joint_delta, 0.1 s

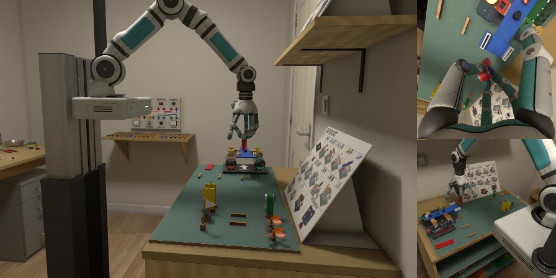R joints -14 37 99 0 44 36, 599 131 1068, 0 0 -100, 93 -37 0, 22, tips 0 -18 146, 88 -28 146, 11 16 146, -12 17 146, -89 -29 145. Torso joints 861. Base. Camera 601 -1149 1245, -12 98 -15, 99 12 1

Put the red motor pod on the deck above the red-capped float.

R438509493507499439485t500525483i500500500m488478484r514479485l500500500 B500500500
